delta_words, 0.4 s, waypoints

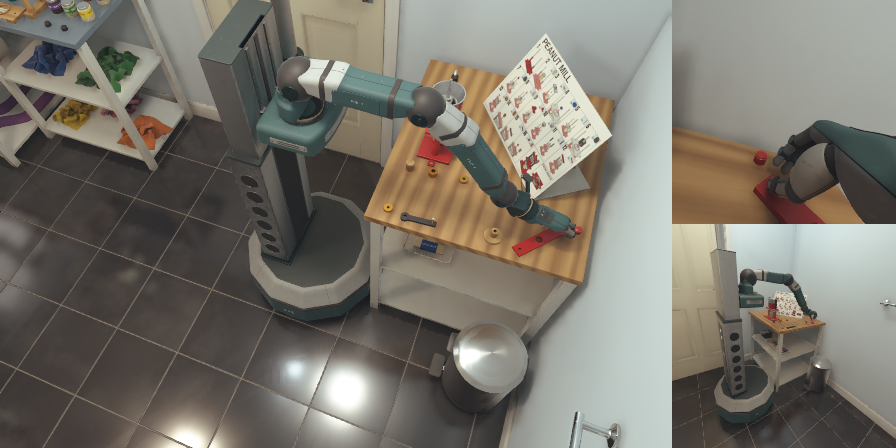R 586 1339 750, 51 86 8, 68 -35 -65, 14, tips 16 32 124, 24 62 125, 6 62 125. Base. Camera 2125, -5 86 51, 100 6 0

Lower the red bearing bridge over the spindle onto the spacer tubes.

R left 32 down 2 away 29 ccw 1 open 6t497494501i499499500m500500500
